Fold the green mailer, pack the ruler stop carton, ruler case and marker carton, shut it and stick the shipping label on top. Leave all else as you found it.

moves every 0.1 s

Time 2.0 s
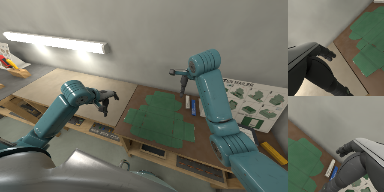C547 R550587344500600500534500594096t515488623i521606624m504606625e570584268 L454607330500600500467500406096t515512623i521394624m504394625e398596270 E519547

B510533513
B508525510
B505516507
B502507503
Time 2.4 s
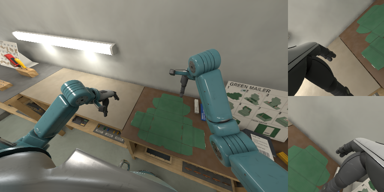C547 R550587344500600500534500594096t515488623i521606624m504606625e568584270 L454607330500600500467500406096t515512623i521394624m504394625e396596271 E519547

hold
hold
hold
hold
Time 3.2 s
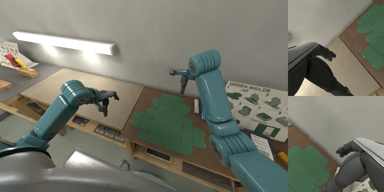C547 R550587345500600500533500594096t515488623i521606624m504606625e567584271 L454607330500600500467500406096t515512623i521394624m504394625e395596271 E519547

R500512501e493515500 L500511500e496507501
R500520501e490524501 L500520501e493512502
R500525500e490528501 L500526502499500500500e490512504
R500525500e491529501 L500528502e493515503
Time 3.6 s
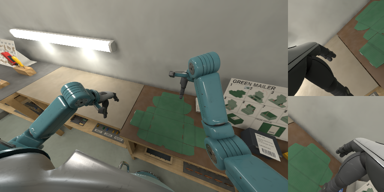C547 R550588343500600500533500594096t515488623i521606624m504606625e563585269 L454608329500600499467499406096t515512623i521394624m504394625e392592270 E519547

R500520500e491526502 L500525501499500501500e498519503
R500513499e490521504 L501517501499500500500e501518505
Re491511502 L500507501
hold
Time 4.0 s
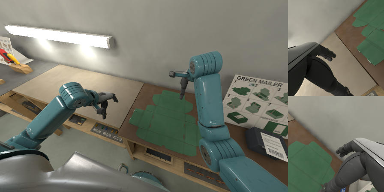C547 R549586341500600500533500594096t515488623i521606624m504606625e558588268 L453608327500600498467498406096t515512623i521394624m504394625e391593270 E519547

hold
hold
hold
hold
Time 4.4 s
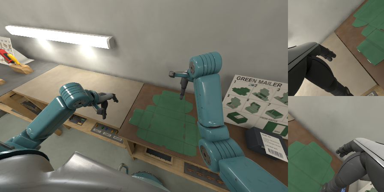C547 R549586341500600500533500594096t515488623i521606624m504606625e558588268 L453608327500600498467498406096t515512623i521394624m504394625e391593269 E519547

Li499500500m500508500
Li497500500m500530494
Li495500500m501553474
Li495500500m502553453
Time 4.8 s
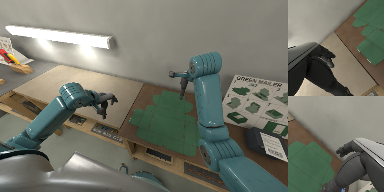C547 R549586341500600500533500594096t515488623i521606624m504606625e558588268 L453608327500600498467498406082t515512623i518395624m505436612e391593270 E519547

Lm501533456
hold
Lm501502491
Lm501500497
hold
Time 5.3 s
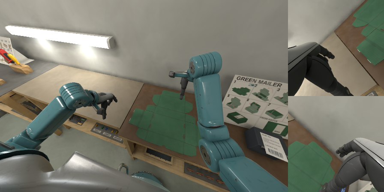C547 R549586341500600500533500594096t515488623i521606624m504606625e558588268 L453608327500600498467498406072t515512623i515395624m507456574e391593270 E519547

Lm500500499
Rm500499500
Ri498500500m500488501
Ri496500500m500457488
Ri495500500m501441464
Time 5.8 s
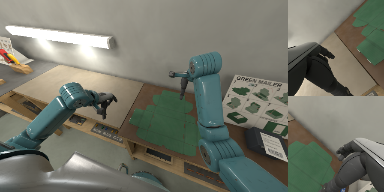C547 R549586341500600500533500594089t515488623i519605624m504579622e558588268 L453608327500600498467498406072t515512623i515395624m506456574e391593270 E519547

Ri496500500m502454454
Rm502478463
Rm501495483
Rm500498493
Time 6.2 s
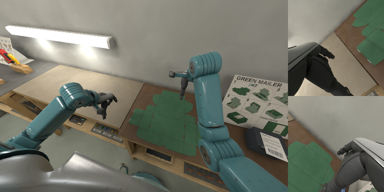C547 R549586341500600500533500594072t515488623i516605624m506544578e558588268 L453608327500600498467498406072t515512623i515395624m506456574e391593270 E519547

Rm500499495
hold
hold
hold
R507507500501493500500t500502501i500493502e514505494 L514503506500507500500t500498501i500508502
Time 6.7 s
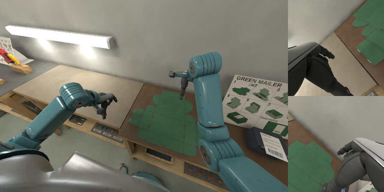C547 R549586341500600500533500594072t515488623i516605624m506543574e558588268 L453608327500600498467498406072t515512623i515395624m506456574e391593270 E519547

R514514499502486501500t500507501i500487501e528510488 L527506512501514499500t500493502i500513502
R518519499502483501500t500512501i500484498e534512484 L533508516502517498500t500488501i500516497
R517519498502483501500t500513501i500488495e535510483 L532508515502518497500t500488501i500512494
R516519497502483501500t500511501i500489488e535507482 L531508514502518497500t500490500i500511488
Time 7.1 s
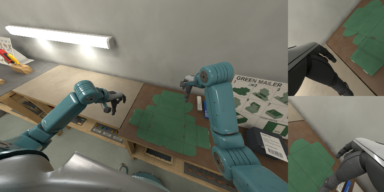C547 R555593340499600503511497599053t515497625i516588623m506543574e571592262 L465612333501600500446500416054t515503624i515412622m506456574e396594277 E519547

R517519496503483501500i500490484e535505480 L530508514502517497500i500510485
R518520496503482502500t500501497i500496492e533504480 L530509514501517497500i500504493
R517521496502482502500t500504494i500497494e526504481 L529509514501517497500t500500497i500503493
R517522495502483501500t500509487i500499498 L527510514502517497500t500496493
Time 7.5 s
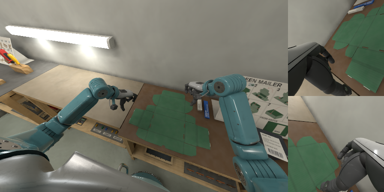C547 R562602339497600506485494599042t516505624i516580610m506543574e584593254 L478615339505600500426504432043t515496625i515420611m506456574e403595285 E519547

R517522495502483501500t501512486i499500500 L526511514502517497500t501490486
R517524495502483501500t501510497i501495498m500500499 L526513513502517497500t501488488i500501500
R518525495503484501500t499496502i500500499m500500501 L525514514502517498500t500489499i501507499m500500498
R517527494503484501500t499500496 L524515514502517498500t499502500i500500501m500500501
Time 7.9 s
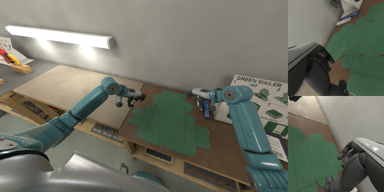C547 R570612337494599508461490592029t516516615i516576608m506543574e591595247 L490621345509600501412508453029t516484613i516424608m506456574e411596291 E519547

R517527494502483501500t499503494i500497498m500500499 L524515514502517497500t500500496i500500499m500500501
R516528494502483501500t500512493i501491497m500500497 L523517514502517497500t500496495i501503499m500500499
R515530494502483501500t500501496i500501500m500501500 L523518514501517497500t500502497i500498500m500499500
R514532494502483501500m500500501 L522520514501517498500t500502499i500499500m499500500
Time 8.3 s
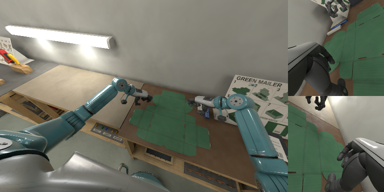C547 R576624334490599509440487579021t515521608i517571606m506543572e594595243 L500628351513599500403512478026t516482611i517426607m506456573e422595298 E519547

R513532495502483501500 L520522514502517498500t500502496i499496501m500500501
R511533495503483500500 L518525513502517498500t500499496
R507532495503483500500 L515527511502516498500
R504525497502487500500 L509522507502512498500
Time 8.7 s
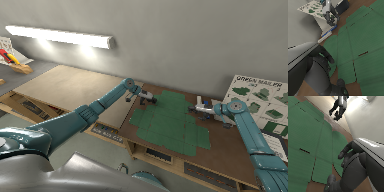C547 R581638332487599510422483561029t515517607i516578607m506543574e594593246 L508638356516599498401516502030t516484607i516422608m506456574e435592304 E519547

R501515498501492500500 L504515502501508499500
R500506499 L501507500
R500502499500499500500 L499503500501501500500
hold
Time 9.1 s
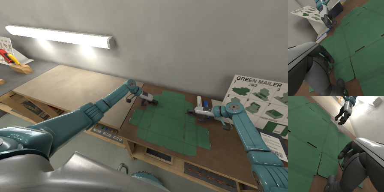C547 R581642331485598510418482555029t515516607i516578607m506543574e593592248 L509642357517599498402517510029t516484607i516422608m506456574e439591305 E519547

hold
R501507502 L501506501
R502513503 L502512502
R502513503 L502513502
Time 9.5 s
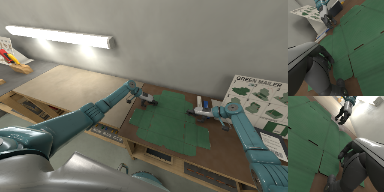C547 R581645332485598510418482555029t515516607i516578607m506543574e592592250 L510645357517599499402517510029t516484607i516422608m506456574e441591305 E519547

R501509501 L501509502
R500504500 L500504501
L500502500
hold
Rt501499500 Lt500501500
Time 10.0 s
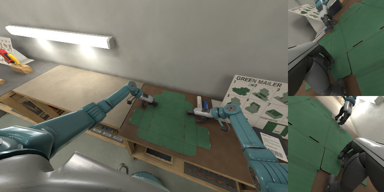C547 R582647332486598510418483555029t515516607i516578607m506543574e592592251 L510647358517599499402517510029t516484607i516422608m506456574e442591305 E519547

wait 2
R500499500 L500499500
R500497499 L500497500
R500500499 L500499500
R499504500 L500503499
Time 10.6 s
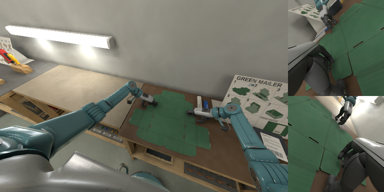C547 R582647332486598510418483555030t516516607i516578607m506543574e592592250 L510647358517599499402517510030t516484607i516422608m506456574e442591305 E519547

R497504501 L503504499
R494503502 L506502498
R493503503 L507502498
R493502502 L506502498
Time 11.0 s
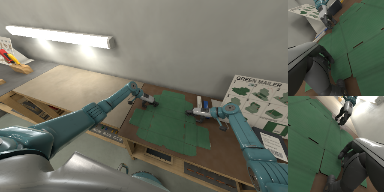C547 R581647333486599510418483555030t516515607i516578607m506543574e591592251 L511647358516599499402517510030t516485607i516422608m506456574e443591305 E519547

R494500502t500501500 L505499498t500499500
R495497501 L505496498
R495493501t500503499 L505492498
R494489502 L505489497t501497499
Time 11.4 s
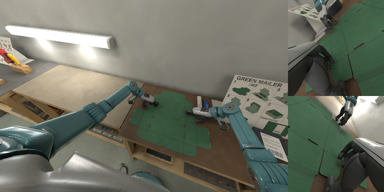C547 R580646333486599510418483555032t515514608i516578607m506543574e591592250 L512646357516599499402516510032t515486608i516422608m506456574e442591305 E519547

R492486503t501504498 L507486497t502496498
R490485503 L509485497
R488485504t502505498 L513484496
R485486505 L515485494t501495497
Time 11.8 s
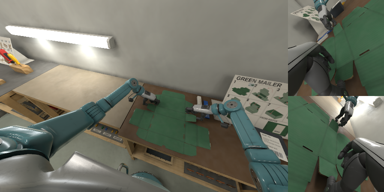C547 R578639334486599510418483555031t515514607i516578607m506543574e592592250 L513639357516599499402516510032t516486608i516422608m506456574e442591306 E519547

R482487506t502505498 L518488493
R479490507 L520491492499500498500t501495498
R478493507502500505500 L521493492499500495500
R479495507505500509500 L521495492498500491500t501499499
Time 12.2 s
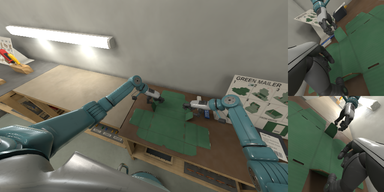C547 R572632336484598511418481555026t516519606i516578607m506543574e591592251 L520633355519598499402519510026t516480605i516422608m506456574e443590306 E519547

R480499506506500510500 L520499493498500488500t501501500
R480503506506500510500t501498500 L519502493498500488500t500503501
R481507506506500510500t500497501 L518505493499500488500t500504501
R483509505506500510500t500495501 L517505494499500489500
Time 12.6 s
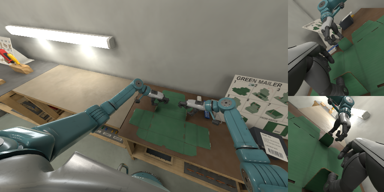C547 R563632339471594520422465552027t517519606i516578607m506543574e587595250 L529632351535594497407535510027t517482606i516422608m506456574e446594302 E519547

R485506505506500509500 L514506494499500490500t500503501
R487507504505500508500 L512507495499500490500t499502500
R489509503505500507500t499498500 L510510496499500492500t499502500
R492512502504500505500 L508512498500499494500
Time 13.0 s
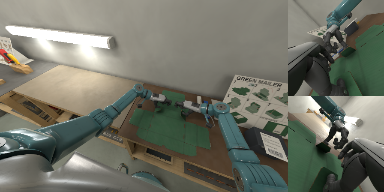C547 R557635341460588527427452549029t517516607i516578607m506543574e582597250 L534635349547588495413548509030t516484607i516422608m506456574e450596300 E519547

R494514502502500503500t499498500 L506513498
R495514502 L504514499500500499500
R497512501 L504513499
R498510501 L503511499
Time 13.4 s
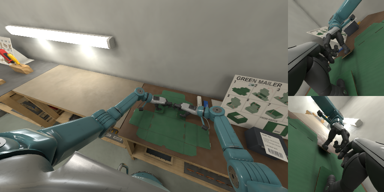C547 R555641342458586528428449548030t516515607i516578607m506543574e579597252 L537641348550586495414550509030t516484607i516422608m506456574e454596299 E519547

R499506501
R499502500
R500496500 L499495500
R502489499 L498488501
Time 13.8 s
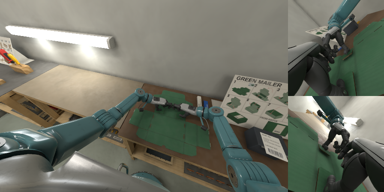C547 R555641342458586528428449548030t516515607i516578607m506543574e579597252 L537641348550587495414550509030t516484607i516423608m506456574e454596299 E519547

R506483498499500498500t500500499 L494483502500500502500
R510481496497500496500 L490482503500500504500
R513484496496500494500t500501500 L487485505501500508500t501500500
R515489496494500491500 L486488506501500511500
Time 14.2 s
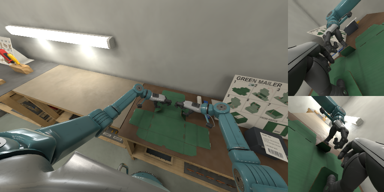C547 R559634340463589525426455550030t516516607i516578607m506543574e583597250 L533634349544590496411544509030t516484607i516422608m506456574e449596300 E519547

R516492495493500490500 L484491506501500511500
R517492494494500491500 L483492506501500510500t500499500
R516489495 L485490505500500507500
R512486493499500498500 L487486502
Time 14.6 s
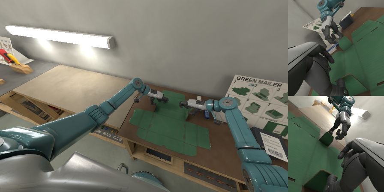C547 R566630338474595518421469553030t516516607i516578607m506543574e588594250 L526630352531595497405531509030t516484607i516422608m506456574e444593303 E519547

R506486479499500498500 L482487487500500502500
R500490463498499498500 L476490471500500503500
R497497453498499498500 L473496462500501503500
R498503451498500497500 L472503460500501503500
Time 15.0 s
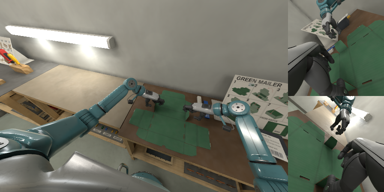C547 R567626324477596516420472553030t516516607i516578607m506543574e594599237 L516626342527596498404527509029t516484607i516422608m506456574e432597299 E519547

R498509451498500497500 L472509460500500503500
R498511451498500498500 L472511460500500503500
R498514452497500498500 L472514461500500503500
R498517454497499498500 L473517462499500504500
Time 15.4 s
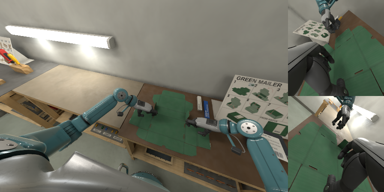C547 R566630303482597513419477555030t516516607i516578607m506543574e597602217 L504631325522597499403522509029t516484607i516422608m506456574e416601287 E519547

R498523457498499497500 L475523465499501504500
R498527462498500497500 L478527469500501503500
R499525474498500498500 L485525479500500502500
R500519488 L493519490500500502500
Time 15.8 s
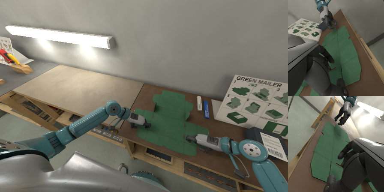C547 R565641287485598511418482555030t516516607i516578607m506543574e597603202 L494641313518598499402518510029t516484607i516422608m506456574e405601277 E519547

R500511497 L498510498
L500503500
hold
hold
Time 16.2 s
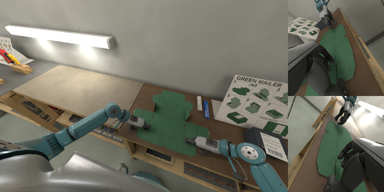C547 R565643286485598510418482555030t516516607i516578607m506543574e596603200 L494643312517599499402517510029t516484607i516422608m506456574e405601276 E519547

R501505500 L500506500
R501510500 L501511500
R500511500 L501511499
R499508500 L501508500
